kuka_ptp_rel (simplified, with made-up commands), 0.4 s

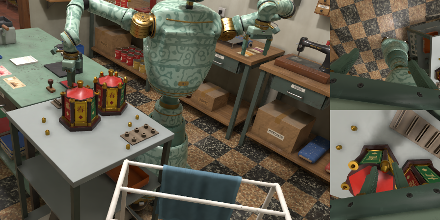R joints 70 126 -87 117 117 -79 -56, 172 -584 181, 1 0 -100, -94 35 -1, 32. L joints 147 54 -114 120 162 -114 99, 353 239 409, 0 0 -100, 0 -100 0, 110. Torso joints 369. Base. Camera 1551 -660 852, -80 33 -50, 31 94 13

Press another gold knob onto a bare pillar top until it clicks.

R: PTP_REL {A1 -0.22, A2 0.45, A3 0.84, A4 -4.45, A5 3.00, A6 -1.96, A7 -4.42}
R: GRIP(33.9)
L: PTP_REL {A1 0.01, A2 -0.07, A3 0.01, A4 0.00, A5 0.02, A6 0.02, A7 0.04}
